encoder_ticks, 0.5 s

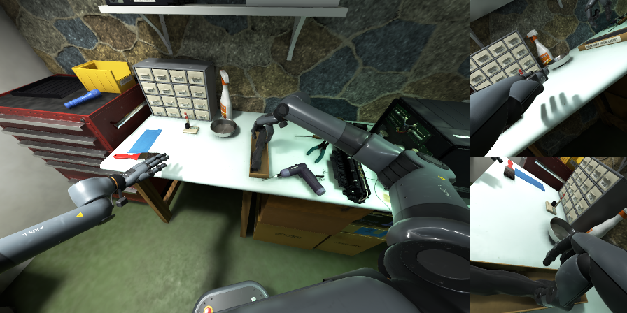R joints 47 62 -42 92 83 -58 -12, 662 -247 899, 0 1 -100, 74 68 1, 25, tips 17 18 123, 26 74 125, 6 44 75, -13 40 67. L joints 27 80 -59 112 37 -2 43, 572 223 824, 25 -34 -91, -79 47 -39, 28, tips 58 -103 74, 33 -143 97, 6 -153 102, -22 -141 101. Torso joints 600. Base. Head -11 46. Camera 130 -16 1356, 68 -14 -72, -20 -98 0
2582,2754,1576,3091,2991,1389,1916,25,17,18,123,26,74,125,6,44,75,-13,40,67,2354,2962,1377,3321,2467,2023,2538,28,58,-103,74,33,-143,97,6,-153,102,-22,-141,101,600,0,0,2048,1918,2568

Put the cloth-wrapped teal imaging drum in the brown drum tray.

2574,2809,1607,3188,3002,1359,1979,24,17,18,123,26,74,125,6,44,74,-13,40,67,2353,2962,1377,3321,2467,2023,2538,28,58,-103,74,33,-143,97,6,-153,101,-22,-144,97,600,0,0,2048,1918,2568
